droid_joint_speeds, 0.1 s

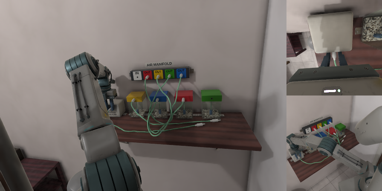R joints -61 50 -23 62 18 68 19, 491 499 71, 4 2 -100, 36 -93 0, 25. Torso joints 451. Camera -108 -260 459, 73 59 -33, 59 -80 -12

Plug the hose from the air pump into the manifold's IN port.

[0.00, 0.00, 0.00, 0.00, 0.00, 0.00, 0.00, 0.77, 0.000]
